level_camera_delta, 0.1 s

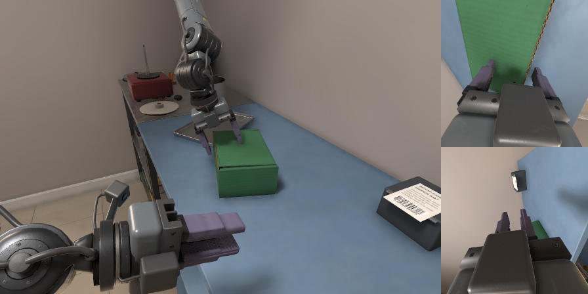R 7 257 233, 91 21 36, -19 98 -8, 26. L 3 340 635, 33 94 3, -94 33 -8, 82. Base. Camera 425, -1 48 88, 100 2 0

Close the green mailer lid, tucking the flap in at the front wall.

R500500500 L500506499500500501499 B500500500
